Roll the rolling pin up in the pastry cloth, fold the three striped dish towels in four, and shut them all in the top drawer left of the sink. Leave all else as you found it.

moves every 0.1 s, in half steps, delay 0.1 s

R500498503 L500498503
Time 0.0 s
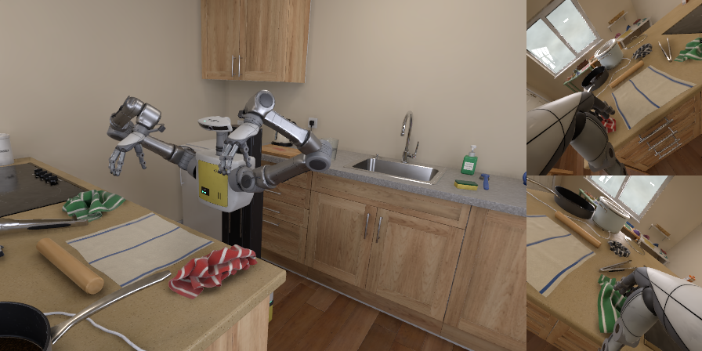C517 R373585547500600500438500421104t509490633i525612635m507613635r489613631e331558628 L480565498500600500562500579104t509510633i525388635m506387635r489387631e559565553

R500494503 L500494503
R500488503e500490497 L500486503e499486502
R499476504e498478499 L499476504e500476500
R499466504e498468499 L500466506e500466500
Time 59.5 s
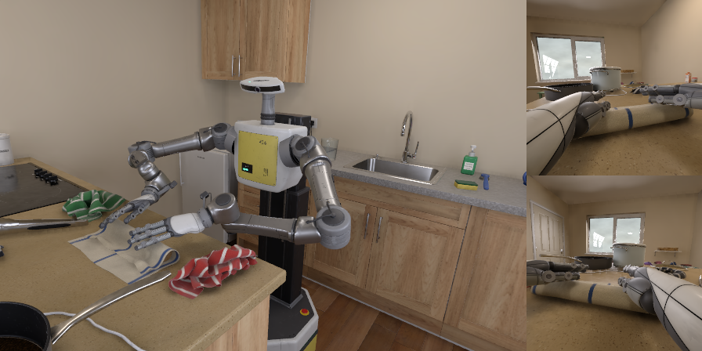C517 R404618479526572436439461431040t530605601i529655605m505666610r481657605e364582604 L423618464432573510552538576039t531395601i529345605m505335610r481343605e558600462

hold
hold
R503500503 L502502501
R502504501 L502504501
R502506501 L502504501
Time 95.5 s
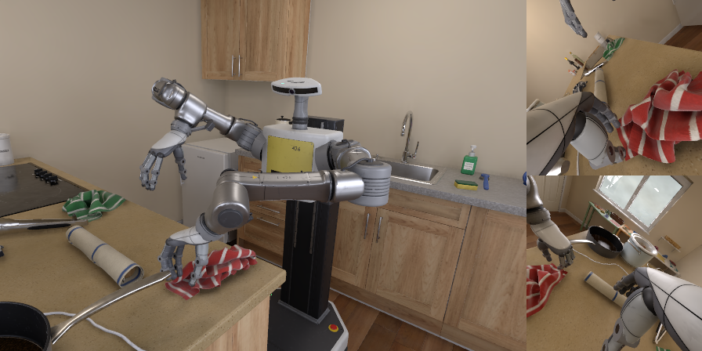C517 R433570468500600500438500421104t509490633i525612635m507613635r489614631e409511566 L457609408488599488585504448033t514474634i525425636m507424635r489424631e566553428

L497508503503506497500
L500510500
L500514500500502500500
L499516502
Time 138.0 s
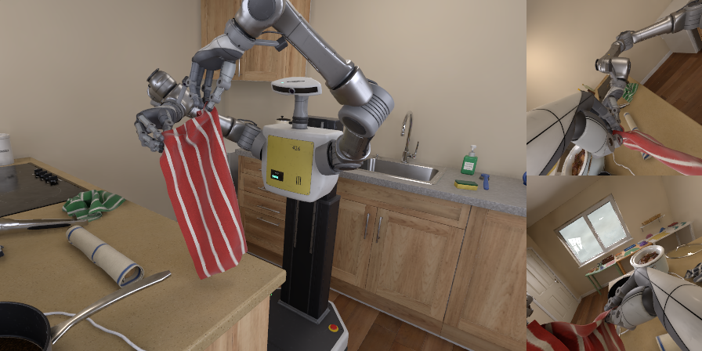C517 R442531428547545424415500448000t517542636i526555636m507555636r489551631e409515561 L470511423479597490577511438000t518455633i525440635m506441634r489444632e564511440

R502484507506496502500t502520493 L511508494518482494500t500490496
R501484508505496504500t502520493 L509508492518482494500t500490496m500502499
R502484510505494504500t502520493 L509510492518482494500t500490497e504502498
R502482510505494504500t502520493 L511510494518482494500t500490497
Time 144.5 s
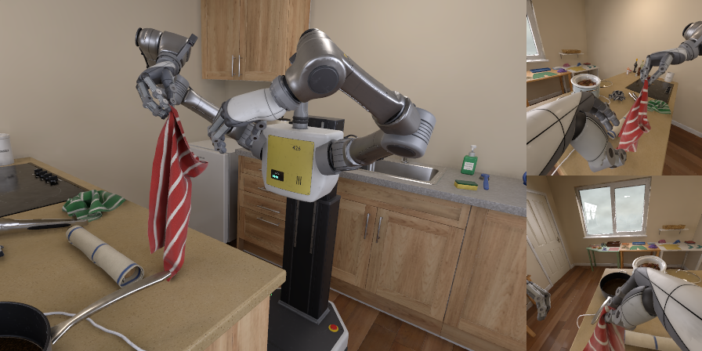C517 R442515440542580457429499429000t517542636i526555636m507554636r489551631e415505559 L487528411479576561596503529042t514478634i525420635m506420635r489419631e589523434

R497490516515496516500t502520493 L515518505517482504500e536508502
R497490516515496516500t502520493 L512522508516482506500e541512504
R497490516516496519500t502520493 L509524508513482509500
R498490514516496519500t502520493 L508530509513482509500
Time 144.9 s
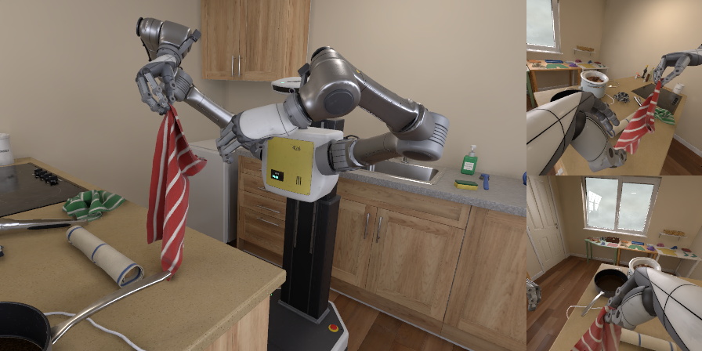C517 R441514443533589468431500427000t517542636i526555636m507554636r489551631e419501556 L489532411469567567591501541042t514478634i525420635m506420635r489419631e599525434

R498490514514496517500t502520493 L506536511515480510500
R498490514514496517500t502520493 L505540512515480510500
R500492516514496517500t502520493 L505544515512482510500
R500492516514496517500t502520493 L504548517512482510500
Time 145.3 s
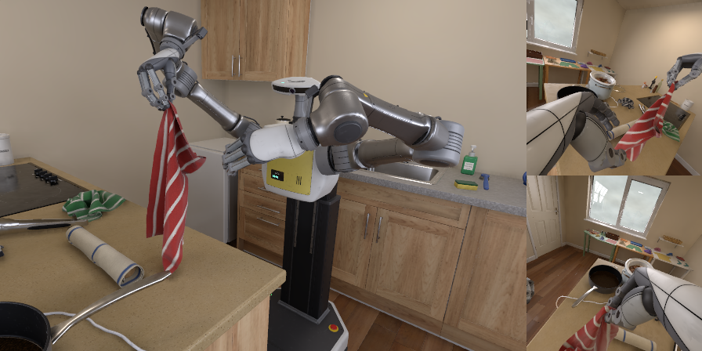C517 R440512446522595480434499425000t517542636i526555636m507554636r489551631e424497554 L490539413455557568584502554042t514478634i525420635m506420635r489419631e609529436

R498492517514496517500t502520493 L503550515515482510500
R500492516514494517500t502520493 L501554517515482510500e529512509
R501492514514496517500t502520493 L499558520515482510500
R503492515514496517500t502520493 L496560523513482509500
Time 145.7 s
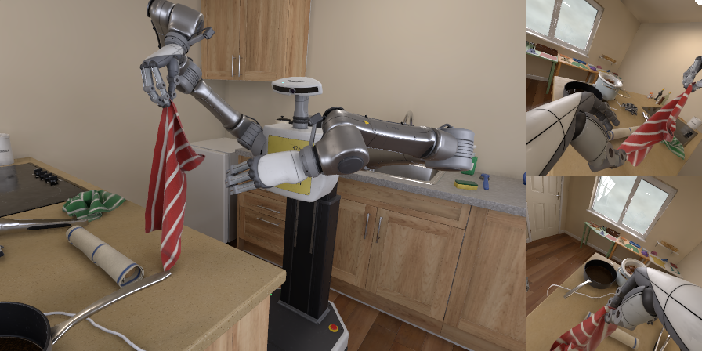C517 R439511449510599491437499423000t517542636i526555636m507554636r489551631e429494552 L490550416442547567576502565042t514478634i525420635m506420635r489419631e618533438

R503492515514496515500t502520493 L496554523512484508500
R499496510508498509500t502520493 L497530516506490505500
Rt502520493
Rt502520493 L499498504500500500500
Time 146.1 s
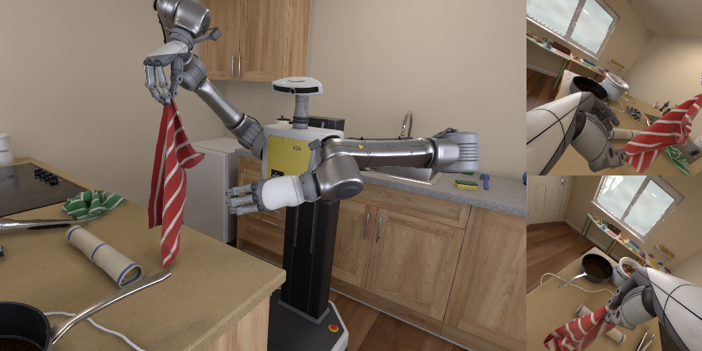C517 R439510451500600500438500421000t517542636i526555636m507554636r489551631e433491550 L489561419432537563568500573042t514478634i525420635m506420635r489419631e622535440

Rt502520493
Rt502520493 L500496503
Rt502520493
Rt502520493
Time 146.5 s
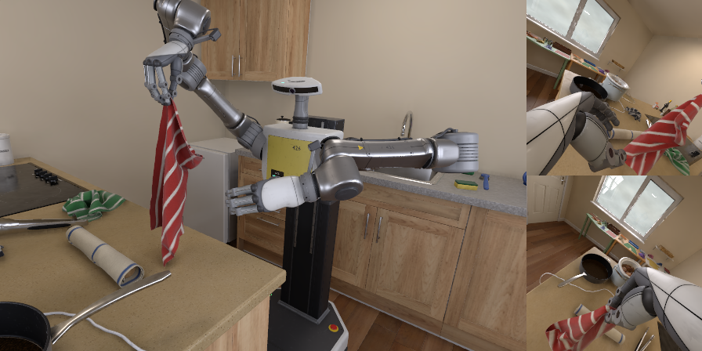C517 R439510451500600500438500421000t517542636i526555636m507554636r489551631e433491550 L489561419432537563568500573042t514478634i525420635m506420635r489419631e622535440

Rt502520493 L497496503
Rt502520493
Rt502520493 L497498503
Rt502520493
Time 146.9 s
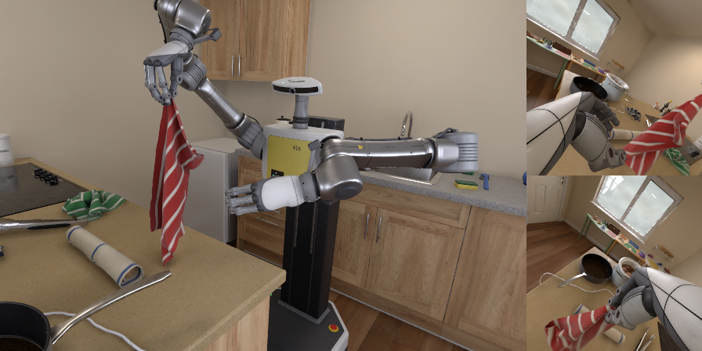C517 R439510451500600500438500421000t517542636i526555636m507554636r489551631e433491550 L489560419432537563568500573042t514478634i525420635m506420635r489419631e622535439

Rt502520493
Rt502520493
Rt502520493
Rt502520493
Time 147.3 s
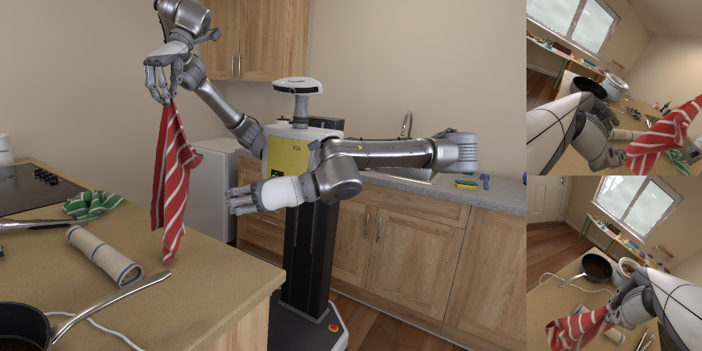C517 R439510451500600500438500421000t517542636i526555636m507554636r489551631e433491550 L489560419432537563568500573042t514478634i525420635m506420635r489419631e622535439

Rt502520493
Rt502520493
Rt502520493
Rt502520493
Rt502520493
Rt502520493
Rt502520493
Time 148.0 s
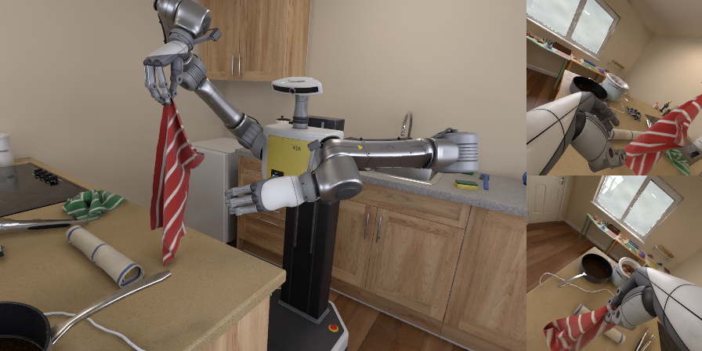C517 R439510451500600500438500421000t517542636i526555636m507554636r489551631e433491550 L489560419432537563568500573042t514478634i525420635m506420635r489419631e622535439

Rt502520493
Rt502520493
Rt502520493
Rt502520493
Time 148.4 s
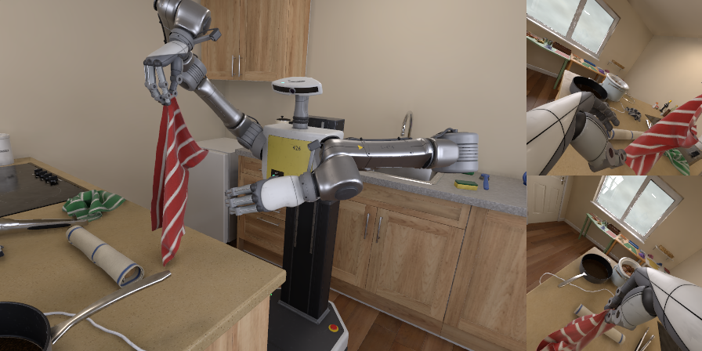C517 R439510451500600500438500421000t517542636i526555636m507554636r489551631e433491550 L489560419432537563568500573042t514478634i525420635m506420635r489419631e622535439

Rt502520493
Rt502520493
Rt502520493
Rt502520493
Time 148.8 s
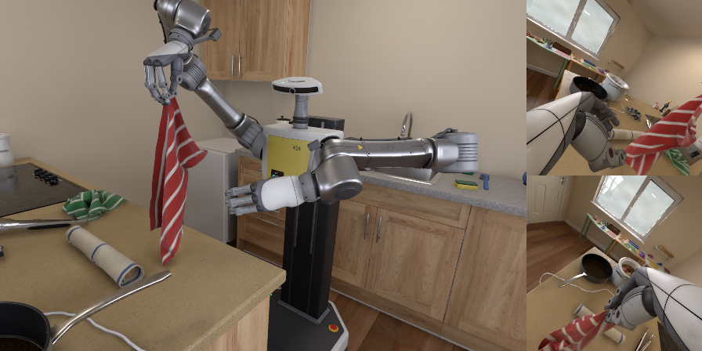C517 R439510451500600500438500421000t517542636i526555636m507554636r489551631e433491550 L489560419432537563568500573042t514478634i525420635m506420635r489419631e622535439

Rt502520493
Rt502520493
Rt502520493
Rt502520493
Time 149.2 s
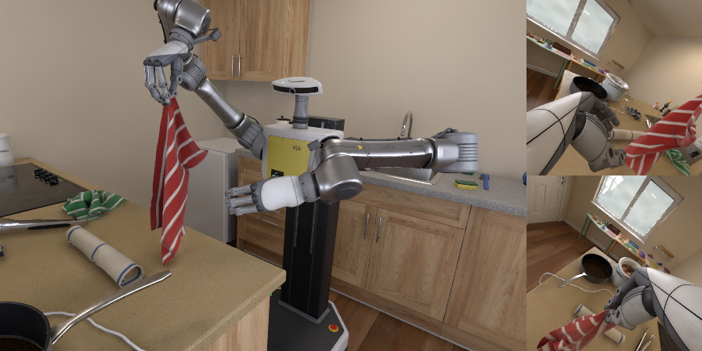C517 R439510451500600500438500421000t517542636i526555636m507554636r489551631e433491550 L489560419432537563568500573042t514478634i525420635m506420635r489419631e622535439

Rt502520493
Rt502520493
Rt502520493
Rt502520493
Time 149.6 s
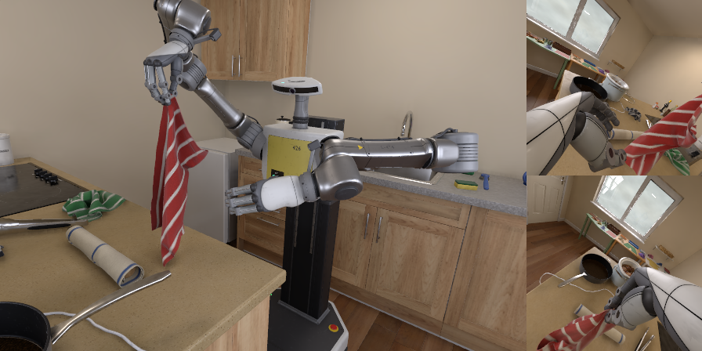C517 R439510451500600500438500421000t517542636i526555636m507554636r489551631e433491550 L489560419432537563568500573042t514478634i525420635m506420635r489419631e622535439

Rt502520493
Rt502520493
Rt502520493
Rt502520493
Rt502520493
Rt502520493
Rt502520493
Rt502520493
Rt502520493
Rt502520493
Rt502520493
Rt502520493
Rt502520493
Rt502520493
Rt502520493
Rt502520493
Rt502520493
Rt502520493
Rt502520493
Rt502520493
Rt502520493
Rt502520493
Rt502520493
Rt502520493
Rt502520493
Rt502520493
Rt502520493
Rt502520493
Rt502520493
Rt502520493
Rt502520493
Rt502520493
Rt502520493
Rt502520493
Rt502520493
Rt502520493
Rt502520493
Rt502520493
Rt502520493
Rt502520493
Rt502520493
Rt502520493
Rt502520493
Rt502520493
Rt502520493
R500498506500498500500t502520493 L493498505
R500494513496492502500t502520493e492500512 L481504507498506499500
R497492519493486502500t502520493e482500524 L468508509498512499500
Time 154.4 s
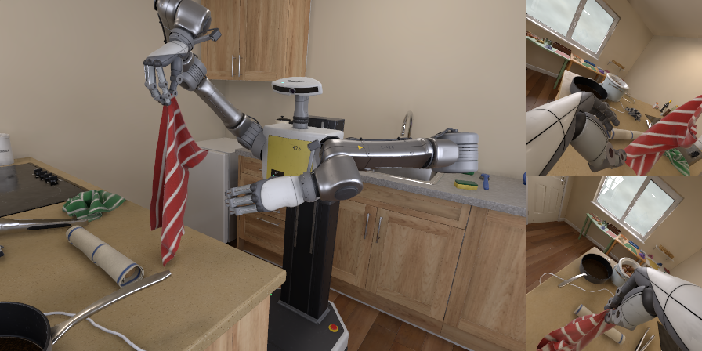C517 R439510451500600500439500421000t517542636i526555636m507554636r489551631e433491550 L489560419432537563568500573042t514478634i525420635m506420635r489419631e621535439

R493490520492484501500t502520493 L461510511498516499500
R494492519492484501500t502520493 L458510512500516500500e451542471
R497492519492484503500t502520493 L461512509500514500500e451540474
R500490518492484503500t502520493 L464512508498514499500e453534478
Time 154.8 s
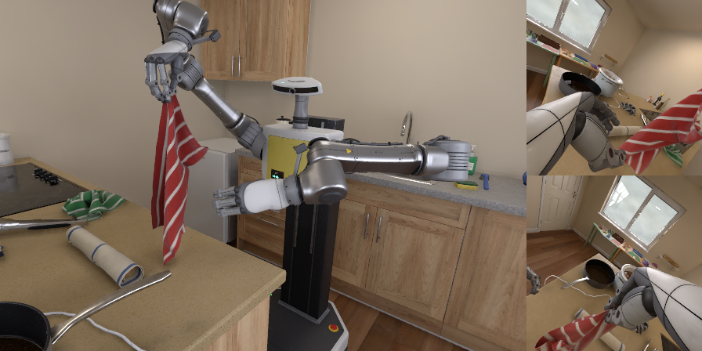C517 R439509454498600494448494415000t517542636i526555636m507554636r489551631e428491557 L481563421440538570576500565042t514478634i525420635m506420635r489419631e613540434

R500490521490484502500t502520493 L464508511497514500500e447528478
R497490521492484501500t502520493 L461510511497514500500
R496490520492484501500t502520493 L461510511498514499500
R497492519493484502500t502520493 L461510511500514500500
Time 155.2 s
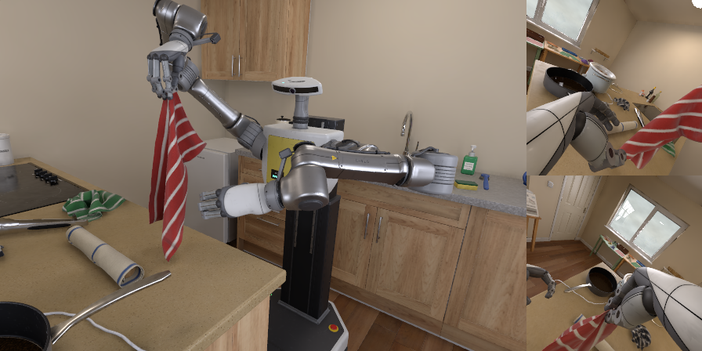C517 R439507457497599487459487410000t517542636i526555636m507554636r489551631e423493563 L474566422448539576582501557042t514478634i525420635m506420635r489419631e603546430

R497492519492484503500t502520493 L462510510500514500500
R497492519490484502500t502520493 L462512510498514499500
R497490519492484501500t502520494 L462510510497512500500
R496490520493484502500t502520494 L461510511497512500500
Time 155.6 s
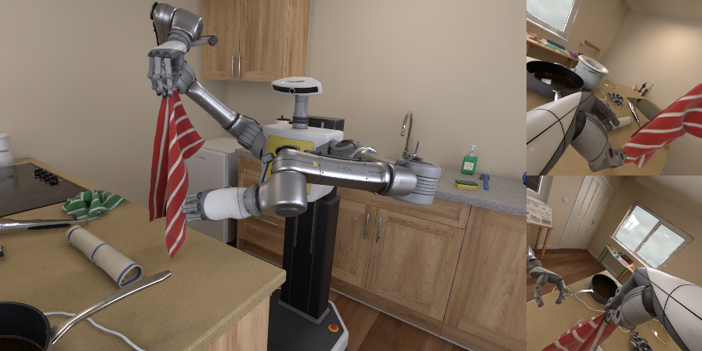C517 R438506460497598481470481407000t517542636i526555636m507554636r489551631e418495568 L466568424456540581588500548042t514478634i525420635m506420635r489419631e592551428

R499492520492484503500t502520493 L461510511498514499500
R497492519490484502500t502520493 L461510511498514499500
R497492519492484501500t502520493 L462510510498514499500
R497492519493484502500t502520493 L462510510500514500500
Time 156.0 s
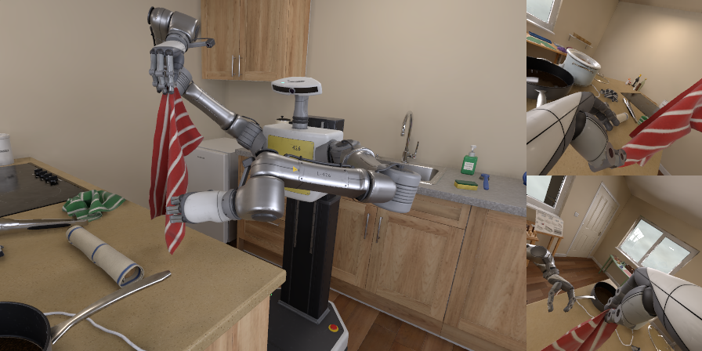C517 R437504463497597474482474405000t517542636i526556636m507555636r489551631e414499573 L457571426465541584592500538042t514478634i525420635m506420635r489419631e580556427

R500490518492484503500t502520493 L462510510500514500500e429512502
R497490519492484503500t502520493 L462510510497514500500
R497492519493484502500t502520493 L462510510497514500500
R498494517494486500500t502520493 L468510509498512499500
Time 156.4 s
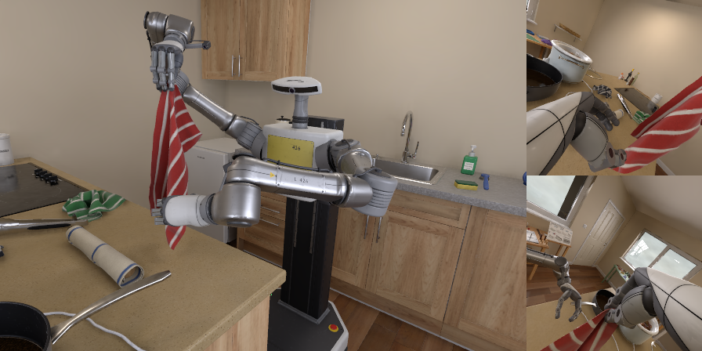C517 R437502466498595469494468405000t517542636i526556636m507555636r489551631e411502578 L450574428474541587596500528042t514478634i525420635m506420635r489419631e567558428

R499496510494492500500t502520493 L482504506
Rt502520493
Rt502520493 L505496504499500502500
Rt502520493
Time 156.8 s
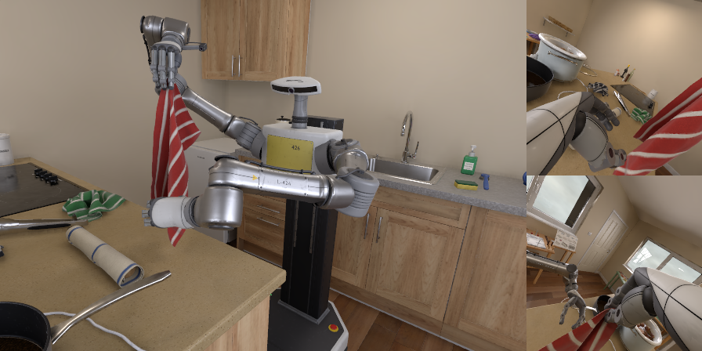C517 R436502468500594465500465406000t517542636i526556636m507555636r489551631e408504580 L445575429480542588597500523042t514478634i525420635m506420635r489419631e559559429

Rt502520493
Rt502520493
Rt502520493
R503500500t502520493 L502500501
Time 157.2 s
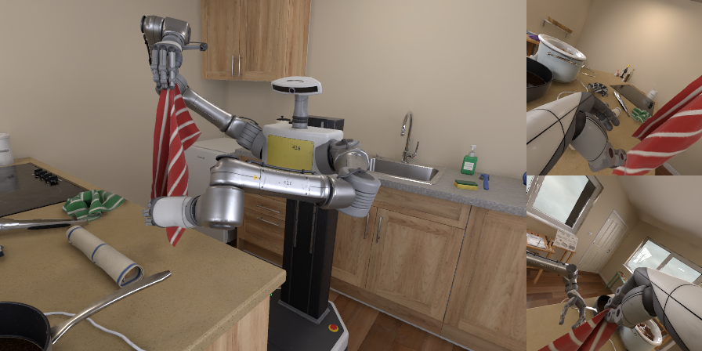C517 R436501468500594465500465406000t517542636i526556636m507555636r489551631e408504580 L445575429480542588597500523042t514478634i525420635m506420635r489419631e559559429

Rt502520493 L504500501
Rt502520493
Rt502520493
Rt502520493
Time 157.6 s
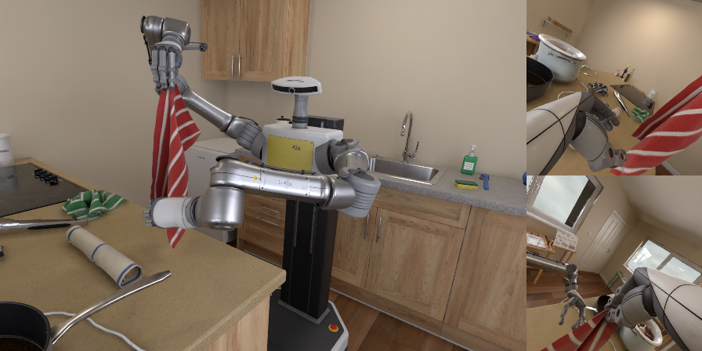C517 R436502468500594465500465406000t517542636i526556636m507555636r489551631e408504580 L445576429479542588597500523042t514478634i525420635m506420635r489419631e559559429

Rt502520493
Rt502520493
R503498503t502520493
Rt502520493
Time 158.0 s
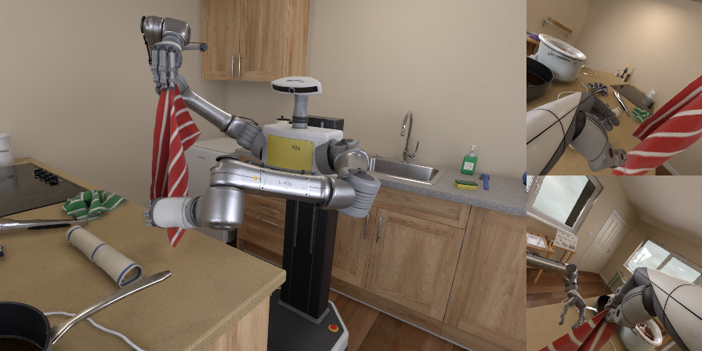C517 R436502468500594465500465406000t517542636i526556636m507555636r489551631e409504580 L445576429479542588597500523042t514478634i525420635m506420635r489419631e559559429

Rt502520493
Rt502520493
Rt502520493
Rt502520493
Rt502520493
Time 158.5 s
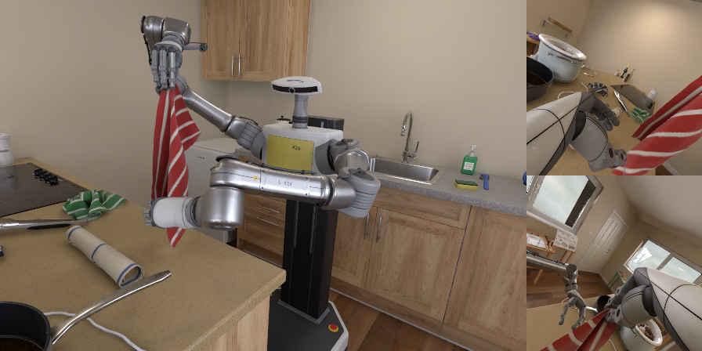C517 R436502468500594465500465406000t517542636i526556636m507555636r489551631e409504580 L445576429479542588597500523042t514478634i525420635m506420635r489419631e559559429

Rt502520493
Rt502520493
Rt502520493
Rt502520493
Rt502520493
Rt502520493
Rt502520493
Rt502520493
Rt502520493
Rt502520493
Rt502520493 L498498506
Rt502520493 L486504519500502500500
Rt502520493 L474508533503504500500e468524509
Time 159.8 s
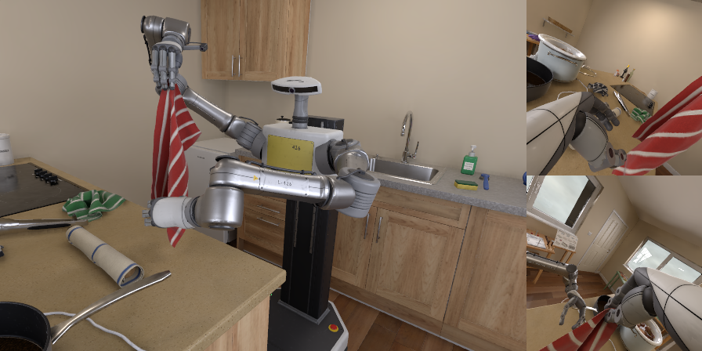C517 R436502468500594465500465406000t517542636i526556636m507555636r489551631e409504580 L445576429480542588597500522042t514478634i525420635m506420635r489419631e559559429

Rt502520493 L467510538503506500500e455528512
Rt502520493 L467510538502506501500e455518512
Rt502520493 L467508538502506501500
Rt502520493 L467506538502504501500
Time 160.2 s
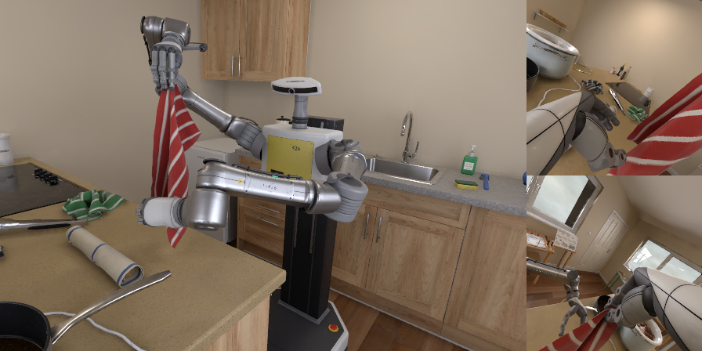C517 R436502468500594465500465406000t517542636i526556636m507555636r489551631e409505580 L438578437483541590598500518042t514478634i525420635m506420635r489419631e552563431

Rt502520493 L469510539503504500500
Rt502520493 L469510539503506500500
Rt502520493 L467510538502506501500
Rt502520493 L467510538502504501500
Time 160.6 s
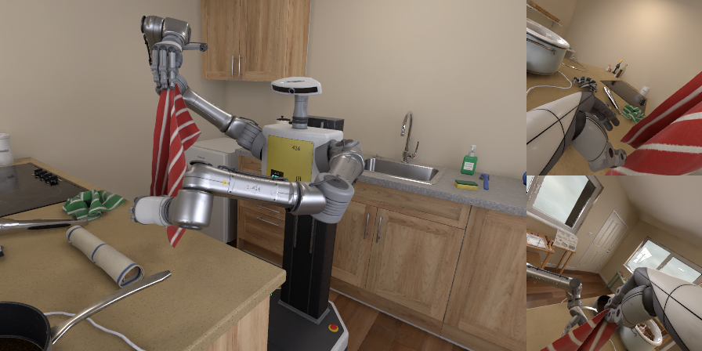C517 R436502468500594465500465406000t517542636i526556636m507555636r489551631e409505580 L431580445488539591599500514042t514478634i525420635m506420635r489419631e545565434

Rt502520493 L469510539503504500500
Rt502520493 L473508535502504501500e460502519
Rt502520493 L485504521
Rt502520493 L498498509500500500500
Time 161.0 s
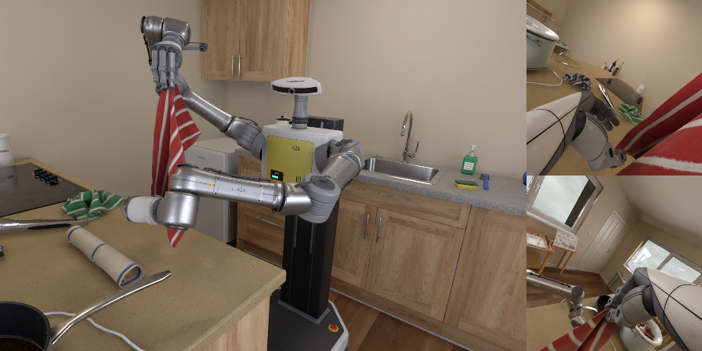C517 R436502468500594465500465406000t517542636i526556636m507555636r489551631e409505580 L424583452490538592599500511042t514478634i525420635m506420635r489419631e538567437

Rt502520493
Rt502520493
Rt502520493
Rt502520493
Rt502520493
Rt502520493 L504498501
Rt502520493
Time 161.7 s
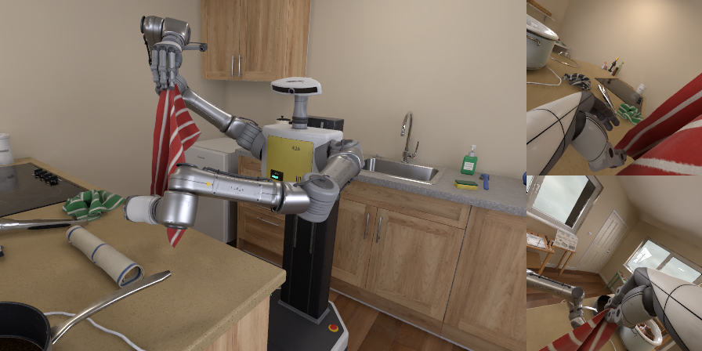C517 R436502468500594465500465406000t517542636i526556636m507555636r489551631e409505580 L424583452490538592599500511042t514478634i525420635m506420635r489419631e537567437

Rt502520493
Rt502520493
Rt502520493
Rt502520493 L503500508
Rt502520493 L501504520
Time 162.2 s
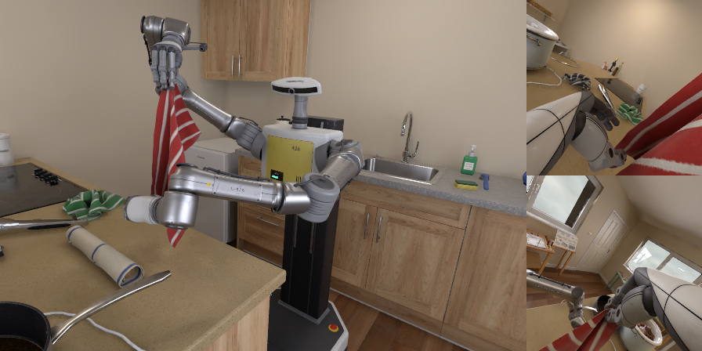C517 R436502468500594465500465406000t517542636i526556636m507555636r489551631e409505580 L424583452490538592599500511042t514478634i525420635m506420635r489419631e537567437

Rt502520493 L501508527
Rt502520493 L499508528
Rt502520493 L499510528
Rt502520493 L499510528
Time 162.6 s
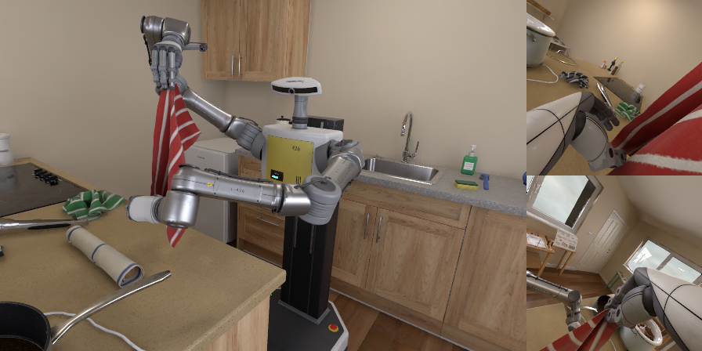C517 R436502468500594465500465406000t517542636i526556636m507555636r489551631e409505580 L423585458490538592599500511042t514478634i525420635m506420635r489419631e538568437

Rt502520493 L501508527
Rt502520493 L501508527
Rt502520493 L502506523
Rt502520493
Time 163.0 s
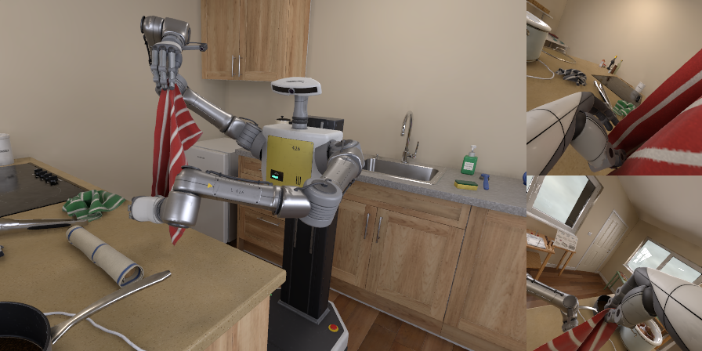C517 R436502468500594465500465406000t517542636i526556636m507555636r489551631e409505580 L423587463490538592599500511042t514478634i525420635m506420635r489419631e539570437

Rt502520493
Rt502520493
Rt502520493
Rt502520493
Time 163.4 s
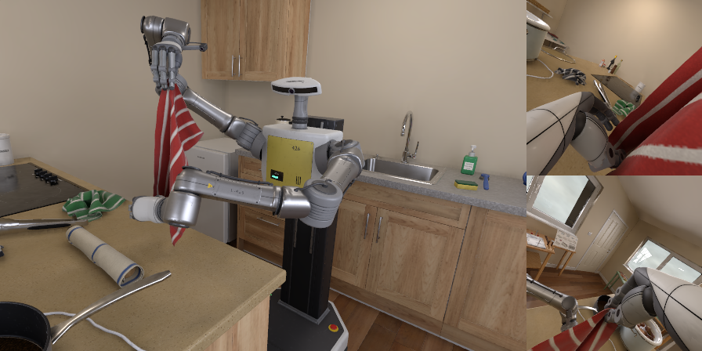C517 R436502468500594465500465406000t517542636i526556636m507555636r489551631e409505580 L423587464490538592599500511042t514478634i525420635m506420635r489419631e540570436

Rt502520493 Lt500498500i500502500m500502500r500502500
Rt502520493 Lt501495500i500505500m500505500r500506500
Rt502520493 Lt501491500i500508500m500509500r500509500
Rt502520493 Lt502490500i500510500m500510500r500510500
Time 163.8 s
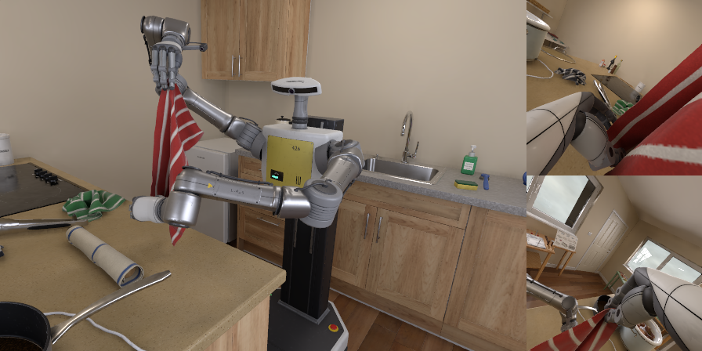C517 R436502468500594465500465406000t517542636i526556636m507555636r489551631e409505580 L423587464490538592599500511035t514475634i525424635m506423635r489423632e540570436

Rt502520493 Lt501496500i500505500m500504500r500506500
Rt502520493 Lt500496499i500503499m500501499r500506500
Rt502520493 Lt500501500i500502500m500502500r500502500
Rt502520493 Lt500498500i500504500m500505500r500503500
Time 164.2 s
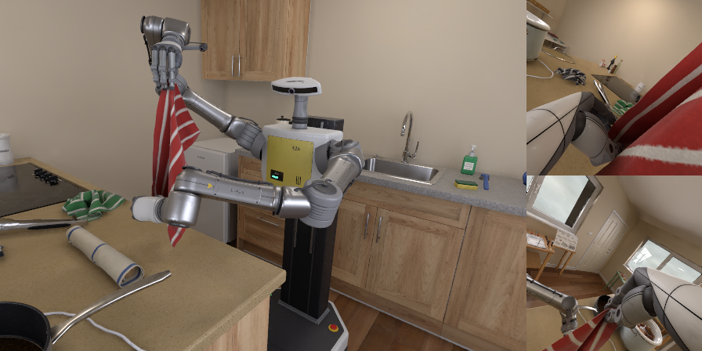C517 R436502468500594465500465406000t517542636i526556636m507555636r489551631e409505580 L423587464490538592599500511021t516467634i525431635m506430635r489433632e540570436

Rt502520493
Rt502520493 Lt500497501
Rt502520493 Lt500499500r500502500
Rt502520493 Lt500494498i499504499m500502499r500505500
Rt502520493 Lt500499500i500499500m501500500r500499500
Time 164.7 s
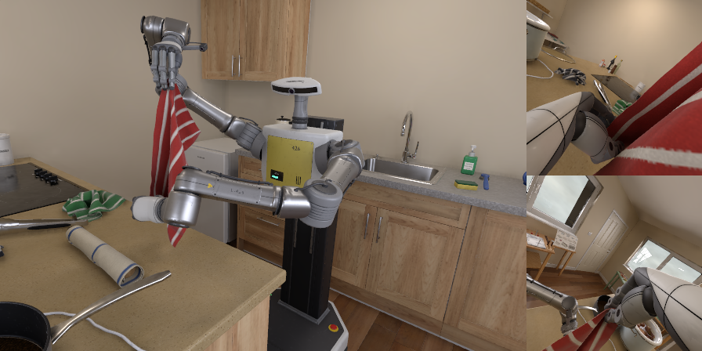C517 R436502468500594465500465406000t517542636i526556636m507555636r489551631e409505580 L423587464490538592599500511015t516466634i525435635m506435635r489435632e540570436

Rt502520493 Lt500495499i500502499m500501499r500502500
Rt502520493 Lt500492498i500504499m500502499r500502500
Rt502520493 Lt501488496i499506498m500503499
Rt502520493 Lt499504501i500497501m500499501r500497500
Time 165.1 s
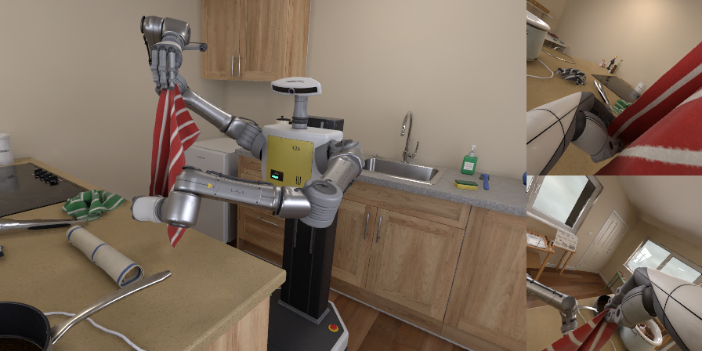C517 R436502468500594465500465406000t517542636i526556636m507555636r489551631e409505580 L423587464490538592599500511006t517460633i525438634m506436634r489438632e540570436

Rt502520493 Lt499504502i500497501r500499500
Rt502520493 Lt499500500i500500501m500499500r500502500
Rt502520493 Lt500492498i500505499m500502499
Rt502520493 Lt500490497i499506498m500504499r500503500
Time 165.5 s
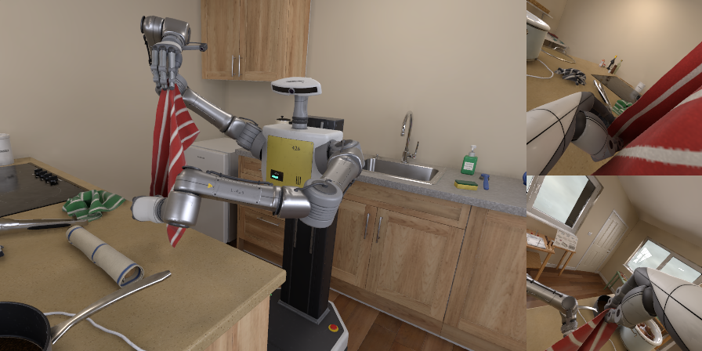C517 R436502468500594465500465406000t517542636i526556636m507555636r489551631e409505580 L423587464490538592599500511007t517459633i524437635m506436635r489438632e540570436

Rt502520493 Lt500493497
Rt502520493 Lt500494498i499504499r500501500
Rt502520493 Lt500494498m500501500r500501500
Rt502520493 Lt500494499
Rt502520493 Lt500494498i500505498m500501500r500501500
Rt502520493 Lt500493498i500506498m500502500r500502500
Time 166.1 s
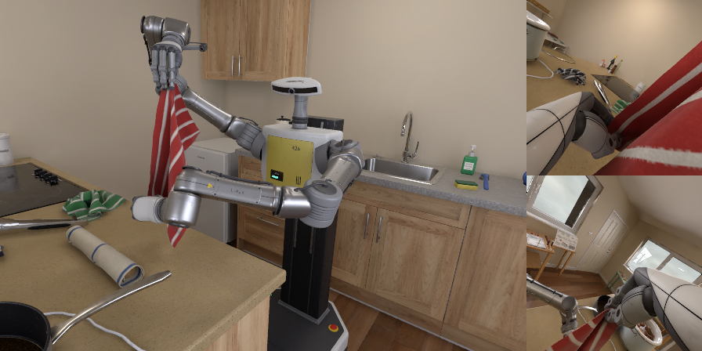C517 R436502468500594465500465406000t517542636i526556636m507555636r489551631e409505580 L423587464490538592599500511000t518454632i524440635m506440634r489442632e540570436

Rt502520493 Lt500493498
Rt502520493 Lt500493497
Rt502520493 Lt500493497i499507498m500502499
R496500505503504497500t502520493 L508490497497498500500t500493497r500501500
R482506508505510491500t502520493 L519478487493492499500t500492497
R471510512505514488500t502520493 L527466481489488498500t500492497
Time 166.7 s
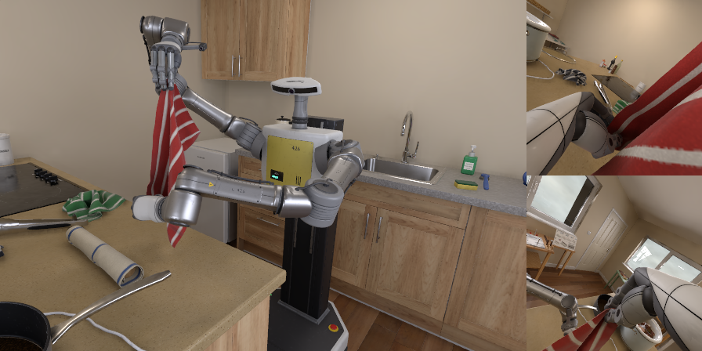C517 R435502468501594466497466406000t517542636i526556636m507555636r489551631e409505580 L423586463489539592599500512000t518454632i525440635m507441634r489444632e540570436

R468510515505514488500t502520493 L528464480487488497500t500492497
R470510514506514487500t502520493 L527464481487488497500t500492497e534448485
R468512512506516487500t502520493e495504509 L527464481487488497500t500492497
R468514512506516487500t502520493e495502512 L525464480487488497500t500492497
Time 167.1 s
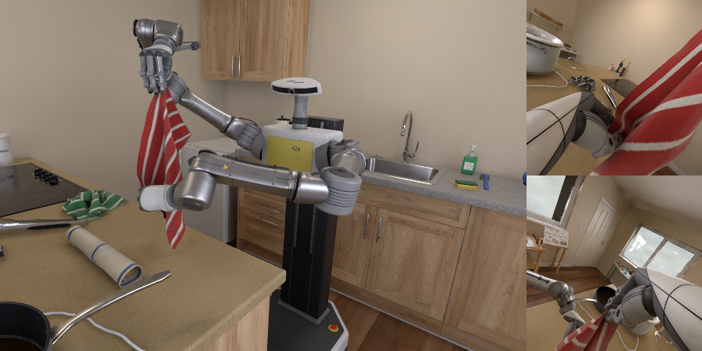C517 R428505471507595470484471406000t517542636i526556636m507555636r489551631e407506583 L428579458482547586598499521000t518454632i525440635m507441634r489444632e549560432

R471514512505514488500t502520493 L527464481487488497500t500492497
R471516512506514490500t502520493 L527466481487488497500t500492497
R471516512508516488500t502520493 L527466481487486497500t500492497
R472516511506516487500t502520493 L526466483487486497500t500492497
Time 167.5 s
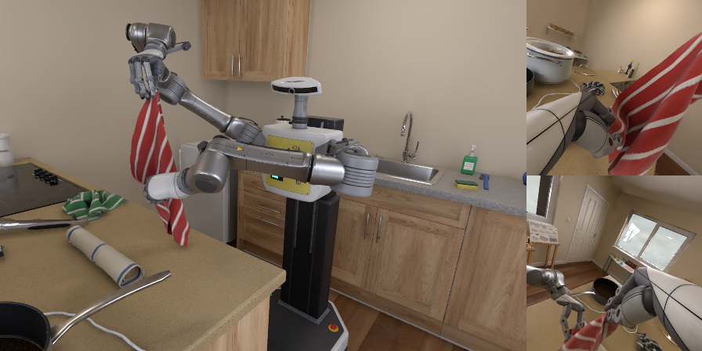C517 R421509474512595473471477407000t517542636i526556636m507555636r489551631e406507586 L433573453475556579595499531000t518454632i525440635m507441634r489444632e558548430

R472518511505514488500t502519493 L526466483487488497500t500492497
R472518511504512490500t502519493 L526466483487488494500t500492497
R475518510499510492500t502519493 L524466484487486491500t500492497
R475520510498508493500t502520493 L523466486487486491500t500492497
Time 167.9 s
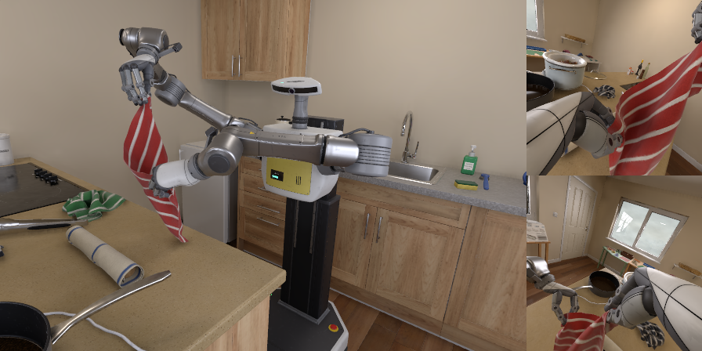C517 R415513476519595474460483410000t517542636i526555636m507554636r489551631e405509588 L438566449470564571592499540000t518454632i525440635m507441634r489444632e565536430

R474522512498506493500t502520493 L523466486487486491500t500492497
R475522510498506493500t502520493 L524466484488484490500t500492497
R474522509498506493500t502520493 L524466484486484488500t500492497
R477522509499506492500t502520493 L524466484485486490500t500492497e511446520
